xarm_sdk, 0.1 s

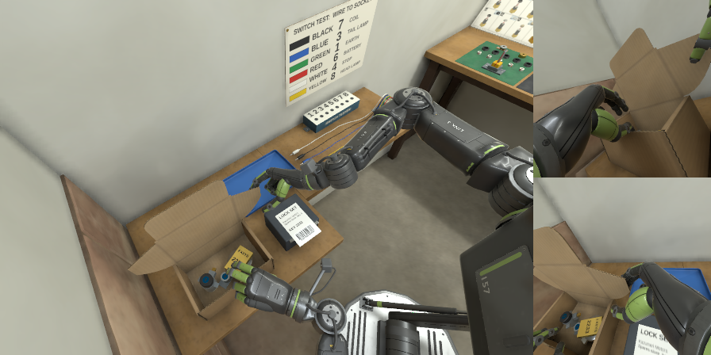R 570 -163 161, 50 61 -61, 78 -63 1, 38, tips 15 20 124, 24 73 125, 7 73 125, -10 40 66, -21 39 59. L 574 14 112, 82 -19 -54, -56 -6 -82, 21, tips 16 -31 124, 24 -66 125, 6 -66 125, -10 -40 66, -22 -39 60. Base. Camera 417 167 758, 21 -55 -81, -96 -27 -7
right.set_servo_cartesian([570.4, -163.0, 160.6, 179.2, -52.1, 51.5])
right.set_gripper_position(337)
right.move_thumb(15.1, 20.4, 124.1)
right.move_index(23.6, 73.4, 125.5)
right.move_middle(6.6, 73.4, 125.1)
right.move_ring(-10.0, 40.3, 66.4)
right.move_little(-20.9, 39.5, 59.4)
left.set_servo_cartesian([573.6, 14.2, 111.8, -123.5, -8.9, -97.0])
left.set_gripper_position(182)
left.move_thumb(15.9, -30.8, 124.1)
left.move_index(24.0, -66.2, 125.3)
left.move_middle(6.1, -66.4, 125.1)
left.move_ring(-9.6, -39.9, 65.9)
left.move_little(-21.6, -39.3, 59.5)
base.move(0.0, 0.0, 0.0)

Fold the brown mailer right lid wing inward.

right.set_servo_cartesian([558.8, -151.0, 160.5, 179.3, -52.0, 51.4])
right.set_gripper_position(334)
right.move_thumb(15.4, 20.2, 123.9)
right.move_index(23.4, 73.1, 125.9)
right.move_middle(6.5, 72.9, 125.2)
right.move_ring(-10.1, 40.3, 66.6)
right.move_little(-20.6, 39.5, 59.4)
left.set_servo_cartesian([574.4, 14.9, 104.0, -123.8, -8.6, -96.9])
left.set_gripper_position(345)
left.move_thumb(12.9, -12.2, 125.0)
left.move_index(24.2, -66.2, 125.5)
left.move_middle(6.0, -66.5, 125.1)
left.move_ring(-9.6, -39.9, 66.0)
left.move_little(-20.6, -39.1, 59.1)
base.move(0.1, -0.1, 0.0)
